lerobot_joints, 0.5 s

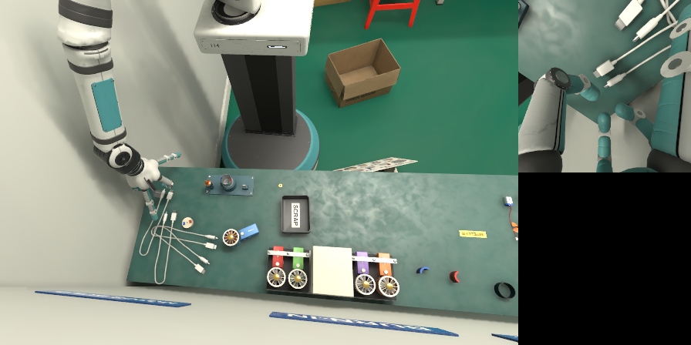R joints 27 51 100 1 29 66, 535 -238 854, 0 0 -100, -7 -100 0, 30, tips 0 -23 133, 111 -36 130, 14 19 133, -14 19 133, -113 -36 129. Torso joints 783. Base. Camera 775 255 1681, -36 -18 -92, -16 98 -13
{"j1.pos": 26.9, "j2.pos": 51.2, "j3.pos": 99.8, "j4.pos": 0.7, "j5.pos": 28.9, "j6.pos": 66.3, "grip.pos": 19, "thumb_x.pos": 0.0, "thumb_y.pos": -23.0, "thumb_z.pos": 133.0, "index_x.pos": 111.5, "index_y.pos": -36.2, "index_z.pos": 130.5, "middle_x.pos": 13.7, "middle_y.pos": 18.5, "middle_z.pos": 132.8, "ring_x.pos": -13.7, "ring_y.pos": 18.5, "ring_z.pos": 132.6, "little_x.pos": -113.1, "little_y.pos": -36.4, "little_z.pos": 128.9, "t1.pos": 783.4, "forward.pos": 0.0, "left.pos": 0.0, "turn_left.pos": 0.0}

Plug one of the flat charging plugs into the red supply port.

{"j1.pos": 27.9, "j2.pos": 57.4, "j3.pos": 97.8, "j4.pos": 0.8, "j5.pos": 24.6, "j6.pos": 65.2, "grip.pos": 19, "thumb_x.pos": 0.0, "thumb_y.pos": -22.9, "thumb_z.pos": 132.9, "index_x.pos": 113.2, "index_y.pos": -36.6, "index_z.pos": 128.7, "middle_x.pos": 13.7, "middle_y.pos": 18.8, "middle_z.pos": 133.4, "ring_x.pos": -13.4, "ring_y.pos": 19.4, "ring_z.pos": 132.4, "little_x.pos": -112.8, "little_y.pos": -36.5, "little_z.pos": 128.3, "t1.pos": 783.5, "forward.pos": 0.0, "left.pos": 0.1, "turn_left.pos": 0.0}
